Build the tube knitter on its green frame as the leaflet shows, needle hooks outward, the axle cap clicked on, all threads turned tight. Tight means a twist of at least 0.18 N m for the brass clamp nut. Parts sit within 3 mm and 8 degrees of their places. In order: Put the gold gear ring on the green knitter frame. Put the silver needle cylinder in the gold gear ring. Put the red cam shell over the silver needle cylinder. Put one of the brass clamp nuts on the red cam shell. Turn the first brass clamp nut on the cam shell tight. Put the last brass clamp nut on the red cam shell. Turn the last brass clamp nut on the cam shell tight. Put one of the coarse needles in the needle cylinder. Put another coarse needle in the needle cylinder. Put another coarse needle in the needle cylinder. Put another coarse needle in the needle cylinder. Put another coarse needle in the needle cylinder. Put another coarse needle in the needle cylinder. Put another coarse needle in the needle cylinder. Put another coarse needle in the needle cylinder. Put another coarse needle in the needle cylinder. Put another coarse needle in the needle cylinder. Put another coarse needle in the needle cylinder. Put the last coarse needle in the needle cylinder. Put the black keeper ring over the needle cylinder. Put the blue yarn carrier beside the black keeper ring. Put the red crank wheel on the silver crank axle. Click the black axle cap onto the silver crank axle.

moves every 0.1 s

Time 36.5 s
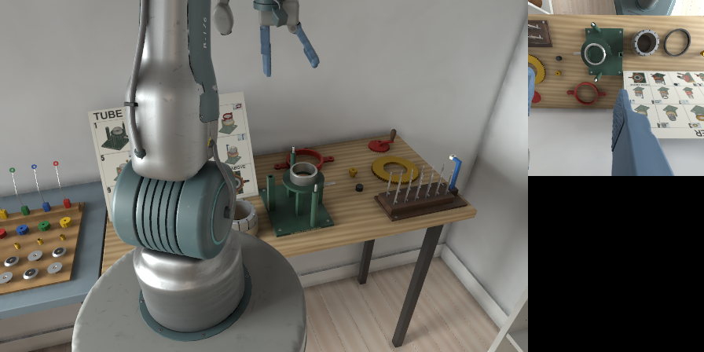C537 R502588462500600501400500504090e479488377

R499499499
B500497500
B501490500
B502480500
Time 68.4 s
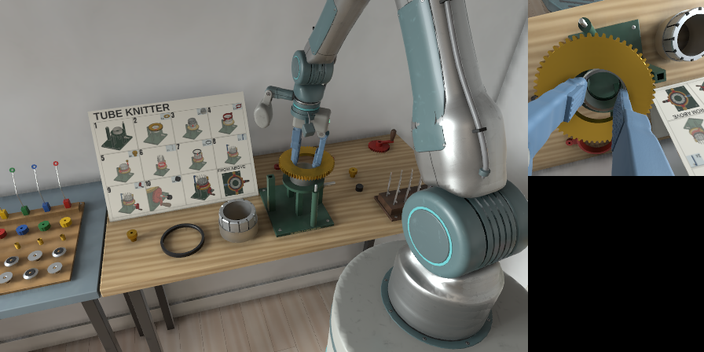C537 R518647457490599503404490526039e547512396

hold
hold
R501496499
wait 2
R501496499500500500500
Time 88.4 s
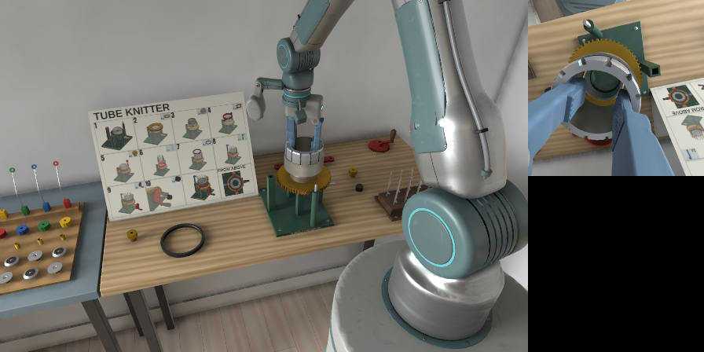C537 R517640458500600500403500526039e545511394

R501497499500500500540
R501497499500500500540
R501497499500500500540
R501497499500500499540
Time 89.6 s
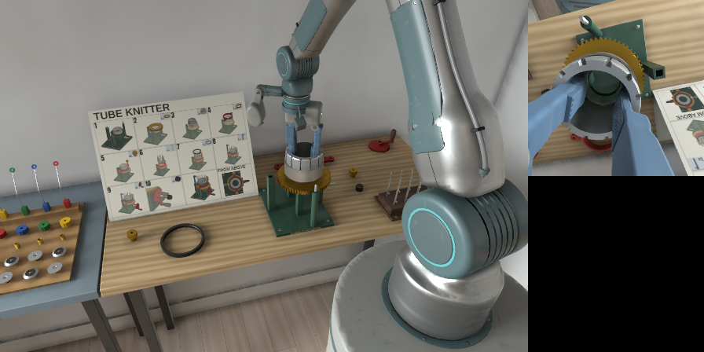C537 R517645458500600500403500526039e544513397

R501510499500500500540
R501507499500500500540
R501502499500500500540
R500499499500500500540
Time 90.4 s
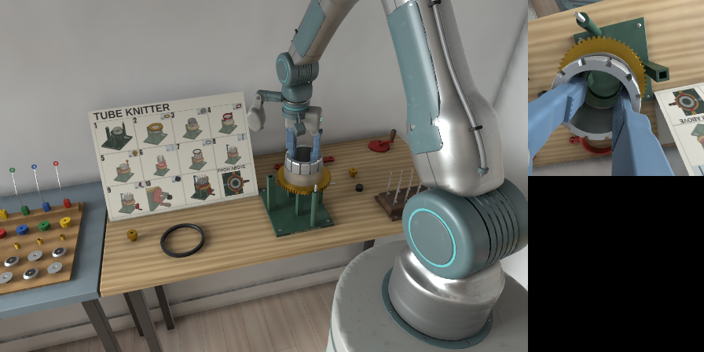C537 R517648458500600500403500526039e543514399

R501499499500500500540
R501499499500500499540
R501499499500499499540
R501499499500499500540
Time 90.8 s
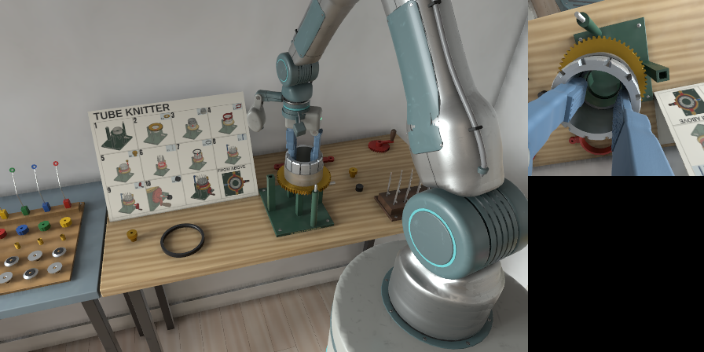C537 R517648458500600500403500525039e543514399

R501499499500500500540
R501499499500500499540
R500499499500500499540
R501499499500500500540
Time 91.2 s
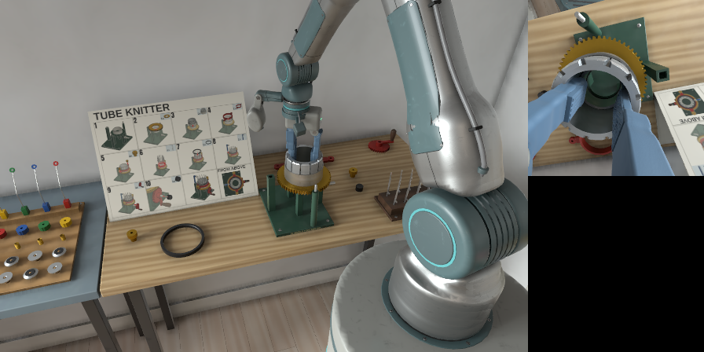C537 R517648458500600500403500526039e543514399

R501499499500500500540
R501499499500500499540
R501499499500500499540
R501499499500500500540
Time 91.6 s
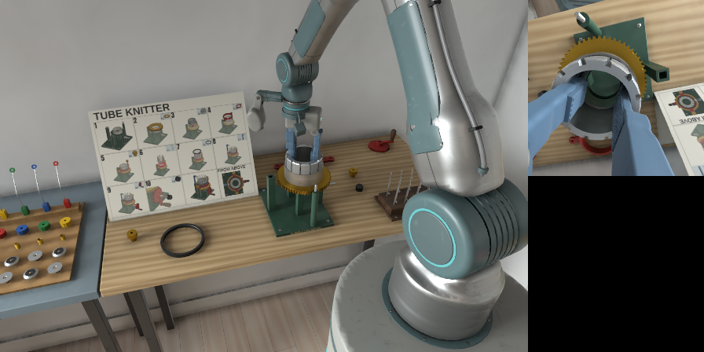C537 R517648458500600500403500526039e543514399

R501499499500500500540
R501499499500500499540
R500499499500500499540
R501499499500500500540
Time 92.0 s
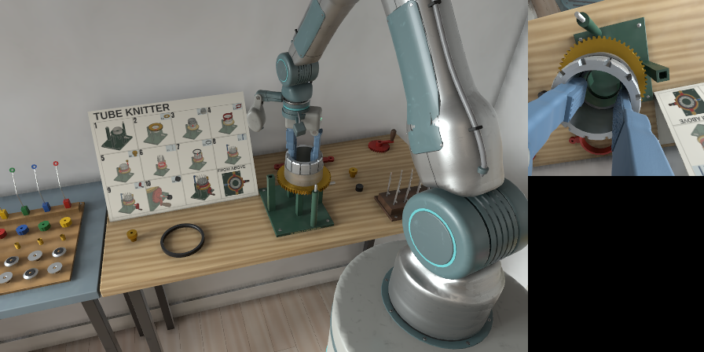C537 R517648458500600500403500526039e543514399

R501499499500500500540
R501499499500500499540
R501499499500500499540
R501499499500500500540
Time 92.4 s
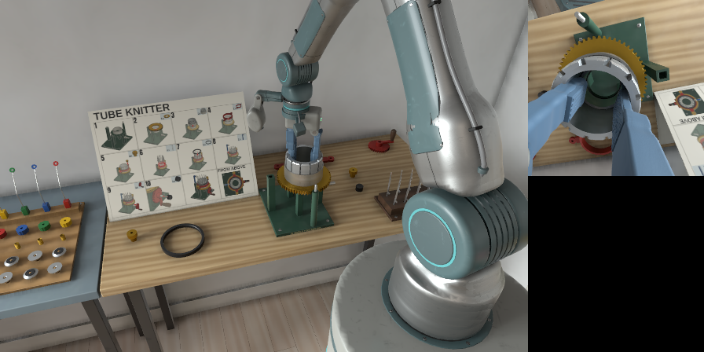C537 R517648458500600500403500526039e543514399

R501499499500500500540
R501499499500500499540
R500499499500500499540
R501499499500500500540
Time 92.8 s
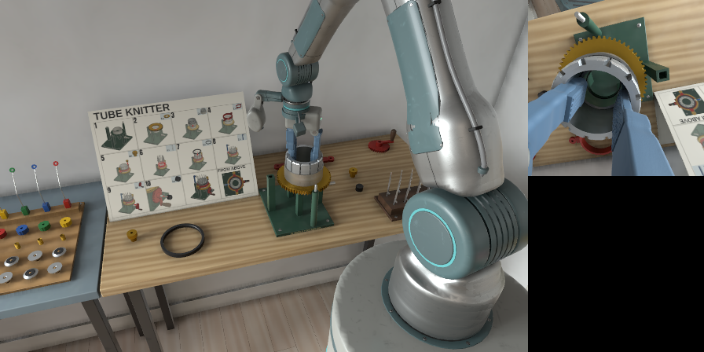C537 R517648458501600500403500526039e543514399

R501499499500500500540
R501499499500500499540
R501499499500500499540
R501499499500500500540
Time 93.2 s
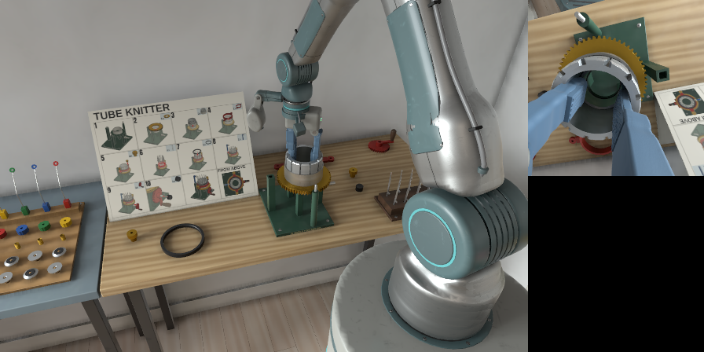C537 R517648458500600500403500526039e543514399

R501499499500500500540
R501499499500500499540
R500499499500500499540
R501499499500500500540
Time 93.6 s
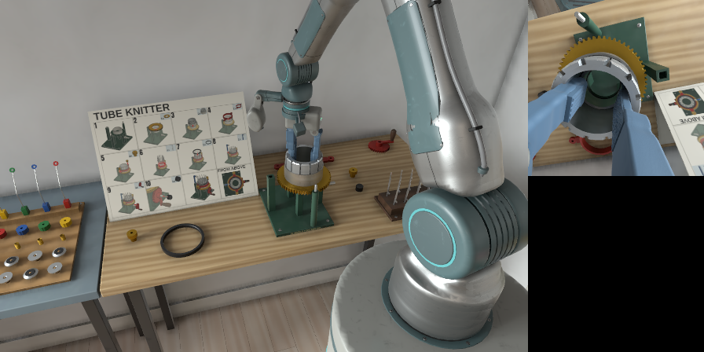C537 R517648458501600500403500526039e543514399

R501499499500500500490
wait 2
R499499500
R499498500
R500493500
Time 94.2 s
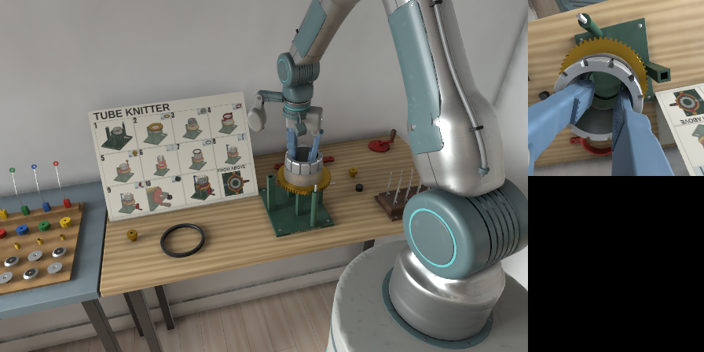C537 R518648458501600500403501526029e543514399

R501485499
R501473500
R502467500500498500500
R505473504500493500500
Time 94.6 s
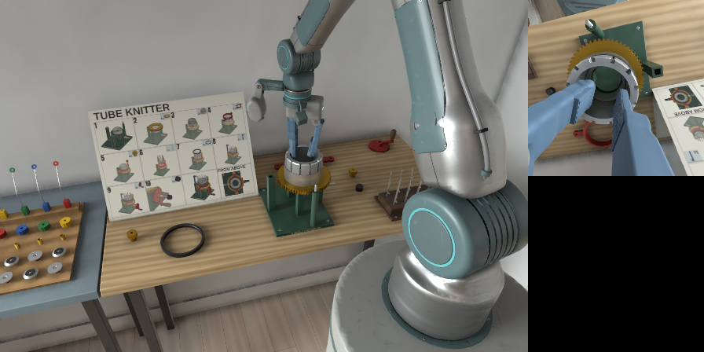C537 R518639458501600500403501525029e546511394

R510483511500486499500
R516493520500476498500
R522499526500467498500
R526505529500461498500
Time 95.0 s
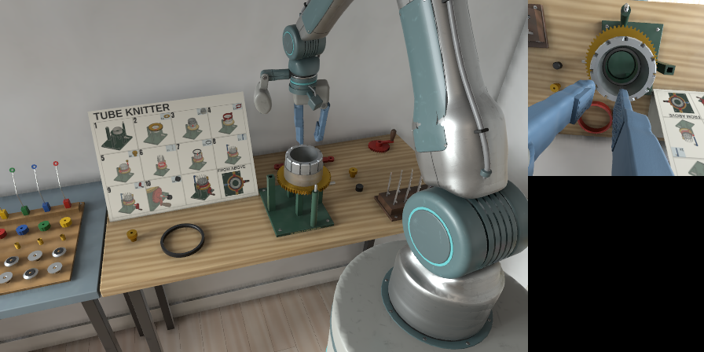C537 R523635466503600501400503492029e548512396

R528509531500457499500
R528517530499457500500
R528524527497458501500
R525530526495459501500
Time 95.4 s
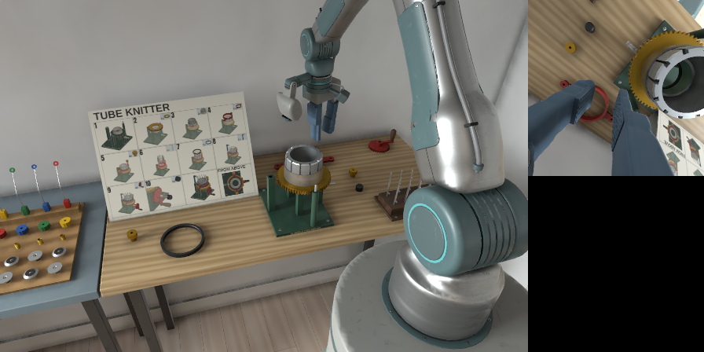C537 R535642480503600500423502436029e551519407

R522532528494461501500
R520531531493462500500
R519529535493462499500
R517528537495462497500
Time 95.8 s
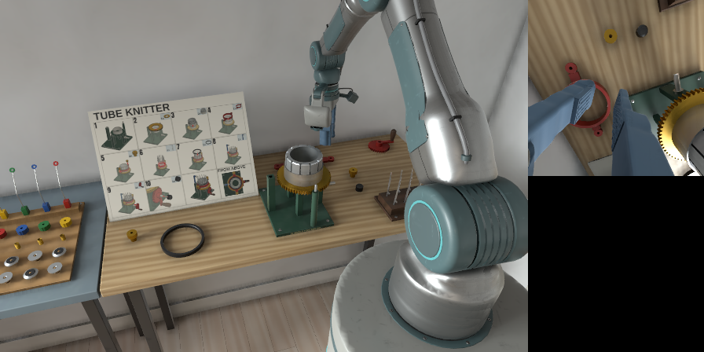C537 R543656494505599491470493405029e552534424

R515529537496464497500
R512529532497470497500
R510529525499477497500
R506523515500486498500
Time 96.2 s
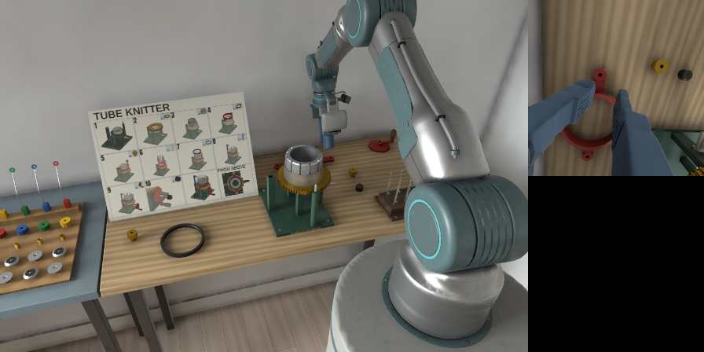C537 R548669508514598490514488402029e551552436

R502515506501493499500
R500507501
R500501499
hold
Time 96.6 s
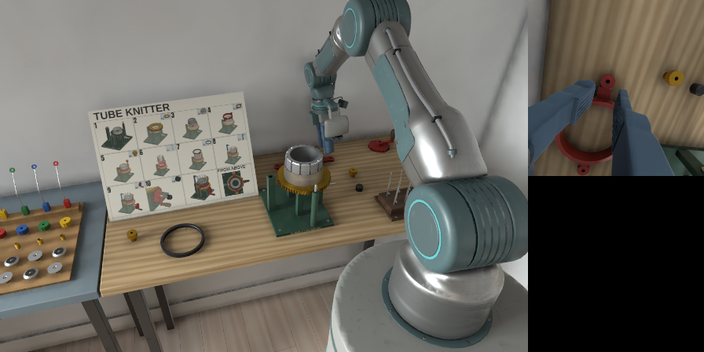C537 R548674510515598491520488403029e551556438

hold
R501504498
R502510498
R503516498500501500500
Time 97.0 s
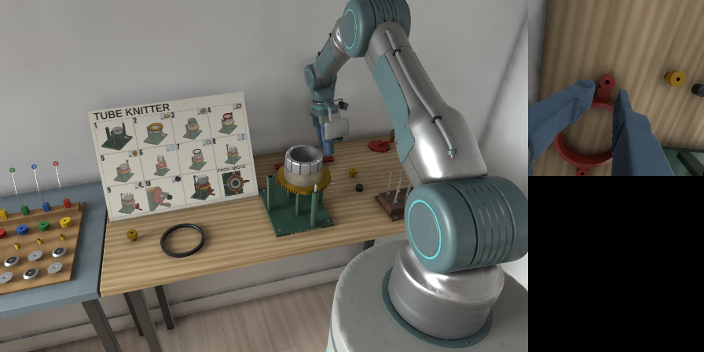C537 R548676509515598491520488403029e551557438

R503518498
R502516498
R501511498500501500500
R500504495499504500500
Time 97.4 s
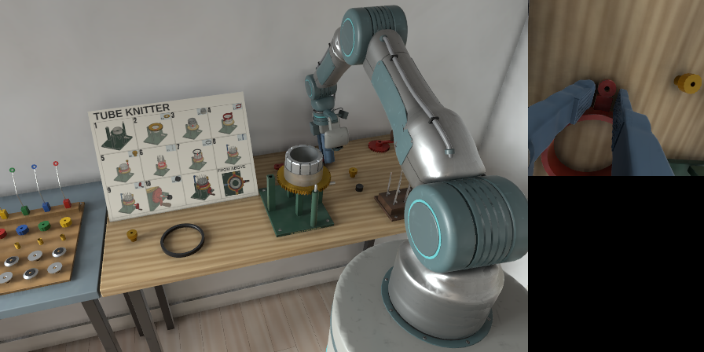C537 R549683509515598491518488402029e551562440

R500499491497508499497
R500498489496510499500
R500499488496510500500
R500499489496509500500
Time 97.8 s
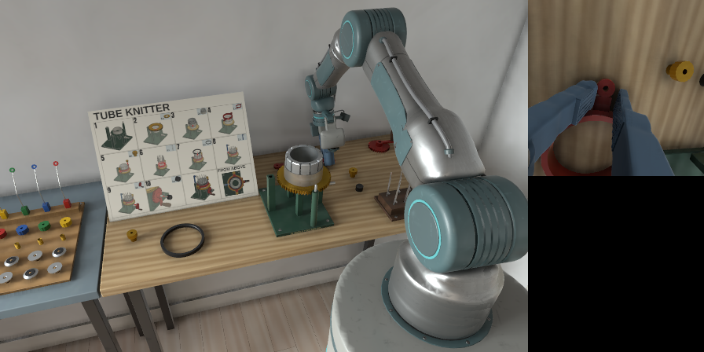C537 R549683506515598484506483402026e551562440

R500499489496509500500
R500500492497507500500
R500502494498504500500
R501502496498502500500
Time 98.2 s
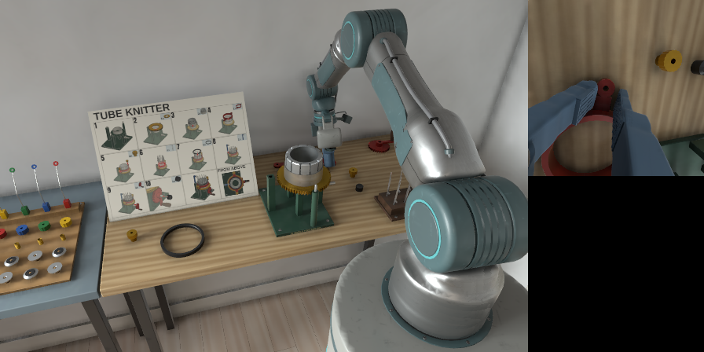C537 R549683503513597479496480402026e551563441

hold
hold
hold
hold
R501500498500500500474
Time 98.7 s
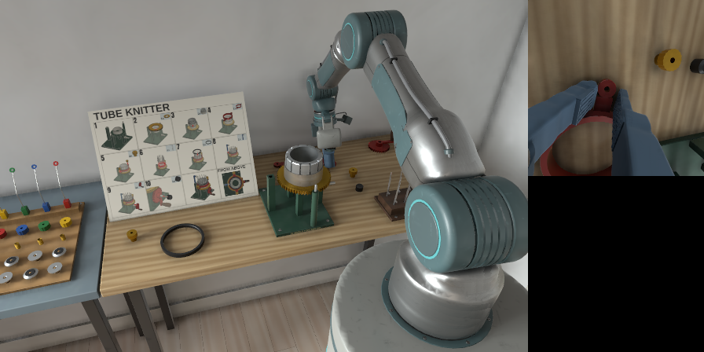C537 R549683502513597478495479402026e551564441

hold
hold
hold
hold
hold
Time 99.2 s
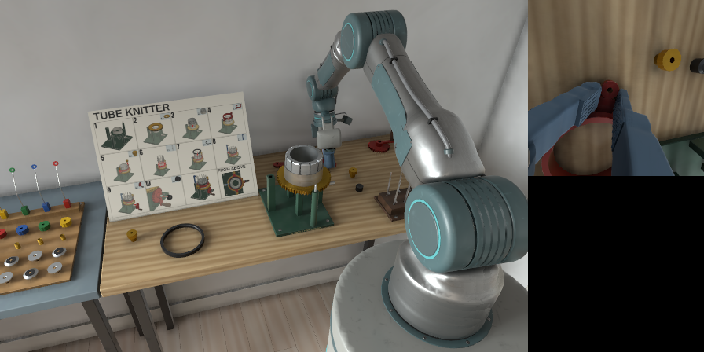C537 R549683502513597478495479402021e551564441

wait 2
R501493499
R501485499501499501500
R502469499501497502500
R504457496502495504500
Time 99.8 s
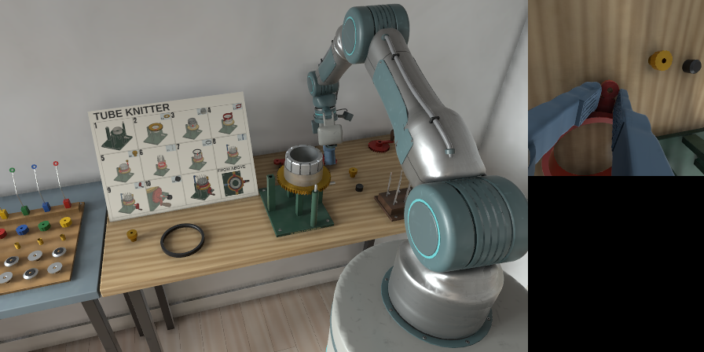C537 R549678502513597479497479402021e552559439

R507446492504489508500
R510443487504483511500
R509444481503476513500
R504450476501471514500
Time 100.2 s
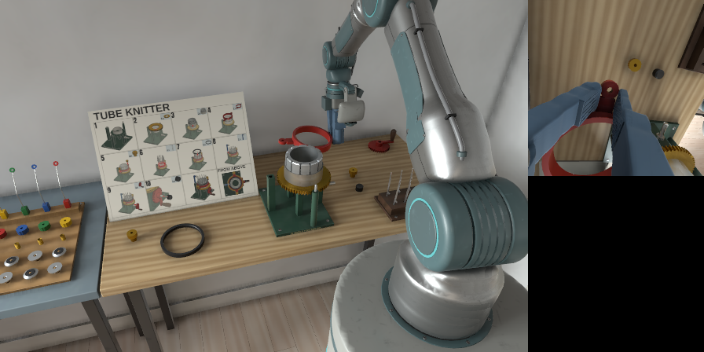C537 R553655497503599486523485404021e558538428

R494455473498467510500
R484460472495465504500
R473467472494464497500
R466472474496464492500
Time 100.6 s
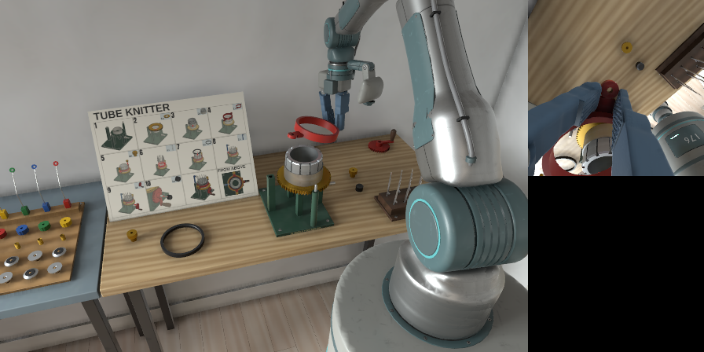C537 R547639486505598482567484428021e556526417

R461478478499464489500
R459482482503463489500
R461489487506460492500
R465494492509458497500
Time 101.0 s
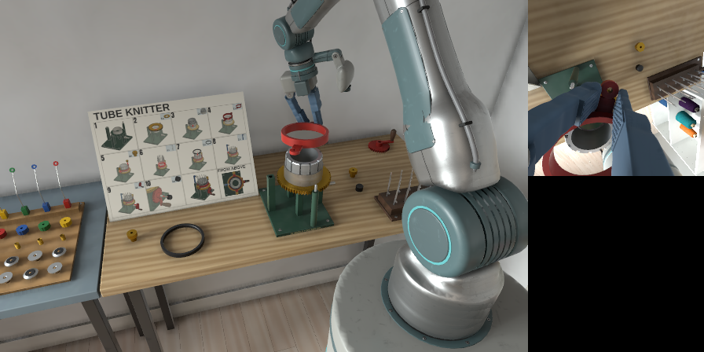C537 R531632478527596496592473473021e543519405

R473502496508461503500
R480508499506466507500
R489511501504477506500
R495510500502488504500
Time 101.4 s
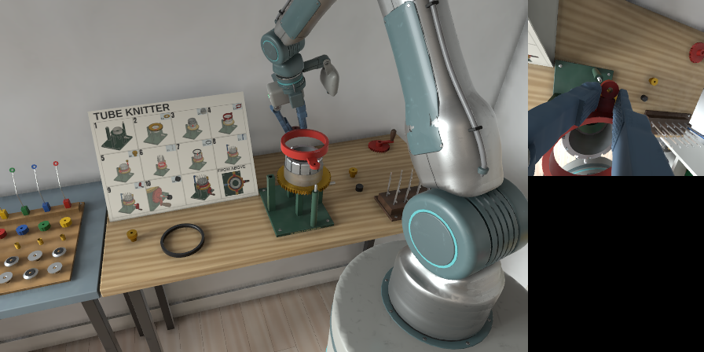C537 R521635477519597518596478518021e542514398

R499506499
hold
hold
hold
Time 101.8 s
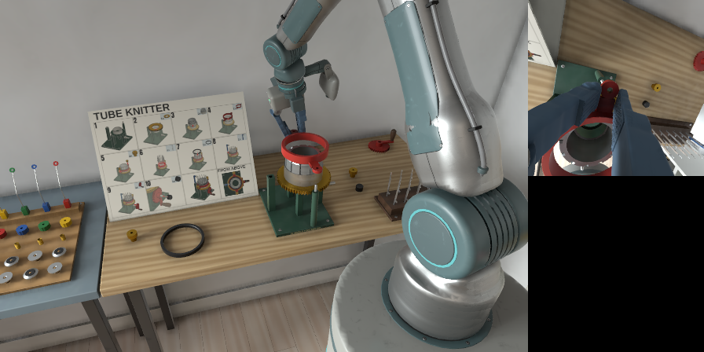C537 R521637477516597519596480521021e542514398

R500505498500500499500
R500512497
R500520497
R500522498
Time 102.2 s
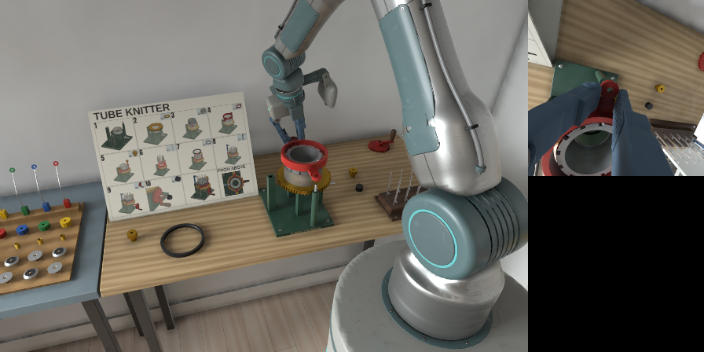C537 R521642476517597519595479521021e540516400

R501519499
R501514499
R501512499500501500500
R501511498
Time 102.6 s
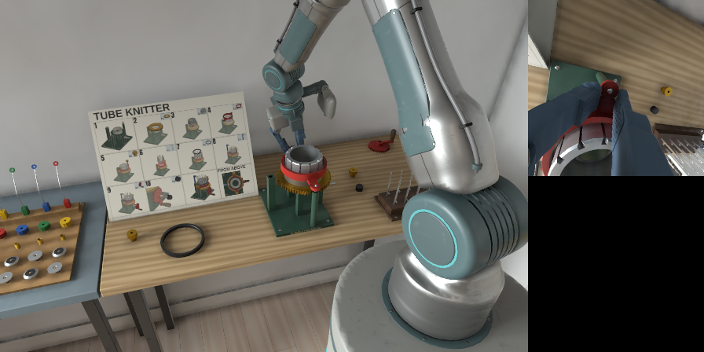C537 R521651477517597519596479520021e538520404

R500507498
hold
hold
R501499499499500500500
hold
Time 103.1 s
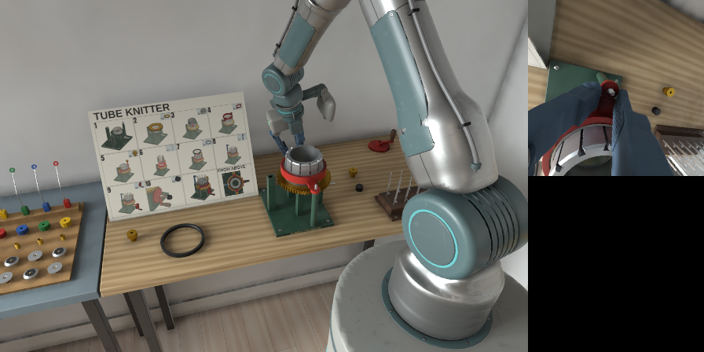C537 R520652476518597519596479521021e538521405

hold
R501499499500500500511
hold
hold
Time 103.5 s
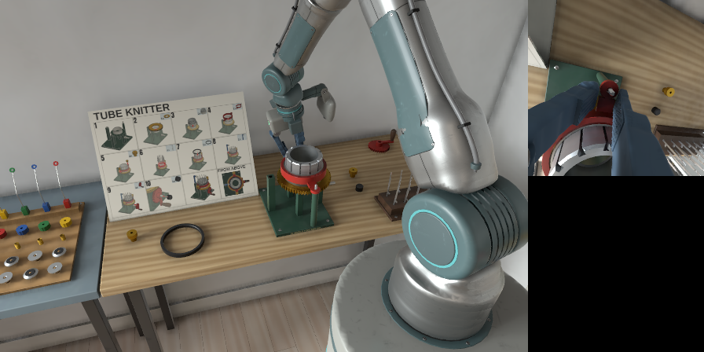C537 R520652476518597519595479521031e538521405

hold
R501498499
R502492499
R503484500
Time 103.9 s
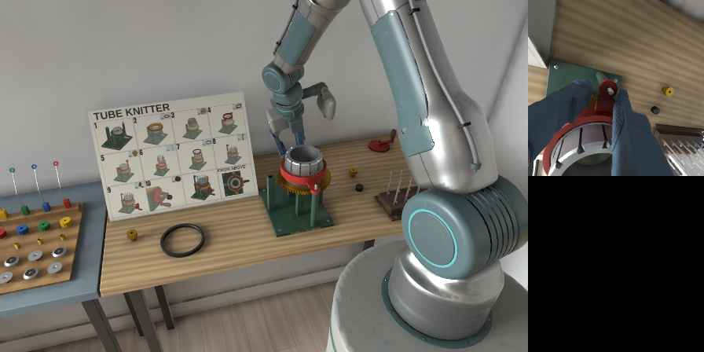C537 R521651477518597519595479521032e538520405

R503471500
R502463499
R503466499500501500500
R506477500499503500500
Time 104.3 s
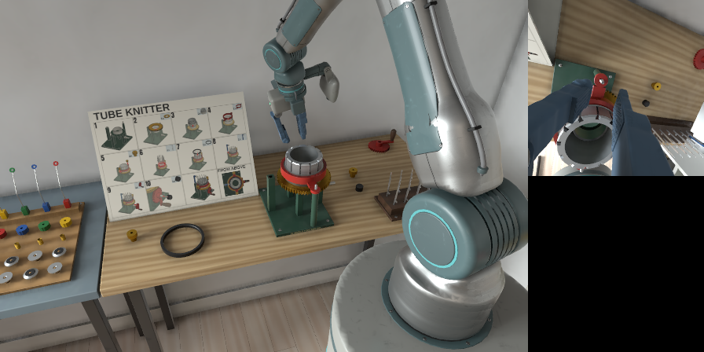C537 R522637477518597519596479520032e541515399

R515494503497506501500
R525509505495510502500
R536523506494515504500
R542532507494518505504
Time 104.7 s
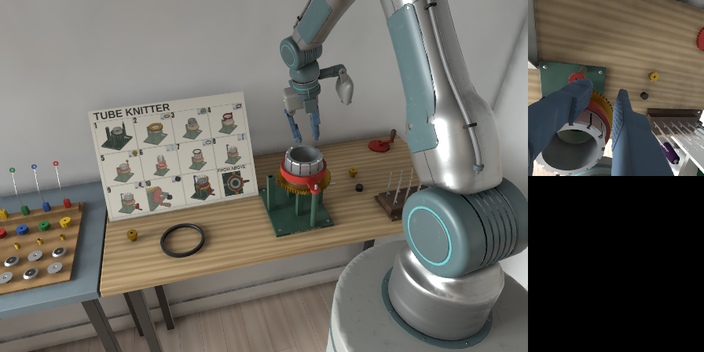C537 R533643480516598508599484504032e545517404

R546538508496519508500
R547541509498517510500
R551540511500514510500
R552536513501511508500
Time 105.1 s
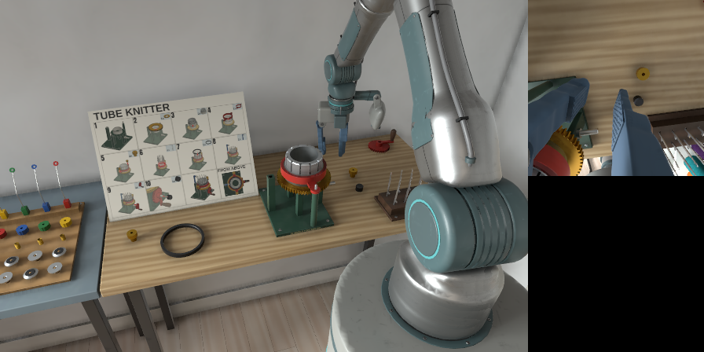C537 R553661485504600502598497482036e556526417

R546532513500509505500
R537529511499507503500
R523523507499504502500
R511516503
